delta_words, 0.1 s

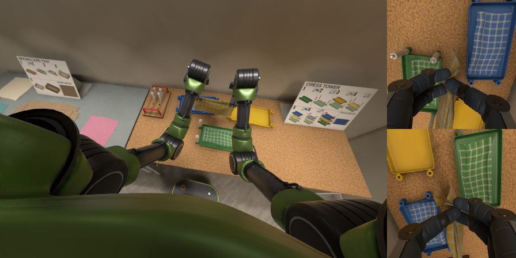R 220 574 464, 0 100 0, -27 0 -96, 0, tips 0 4 141, 12 11 144, -12 11 146. L 34 573 507, 0 100 0, 18 0 98, 0, tips 0 0 140, 12 -10 144, -12 -12 143. Base. Camera 845, 0 89 46, 100 0 0

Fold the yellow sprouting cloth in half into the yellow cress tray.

R right 1t500521485i500482492m500475487 L right 0t500482487i500518491m500516493 B513440498
